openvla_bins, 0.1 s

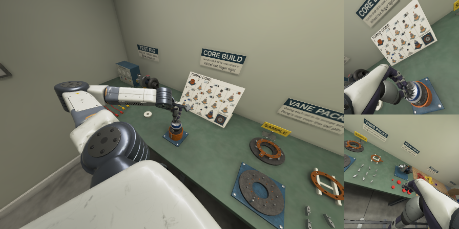R 530 427 -94, 0 73 69, 84 -37 40, 96, tips 15 -12 123, 21 106 124, 4 106 125, -13 107 122, -28 104 102. L 25 18 670, -1 73 68, -46 60 -65, 6, tips 16 -36 124, 24 -56 125, 6 -58 125, -10 -41 57, -22 -41 52. Base. Head 57 43. Camera 1512, 0 -73 -69

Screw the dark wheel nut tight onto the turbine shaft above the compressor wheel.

128 128 128 128 128 128 255 128 128 128 128 128 128 128 128 128 128 128 128 128 128 128 128 128 128 127 150 149 0 128 128 128 128 128 128 128 128 128 128 128 128 128 128 128 128 128 128 128 128
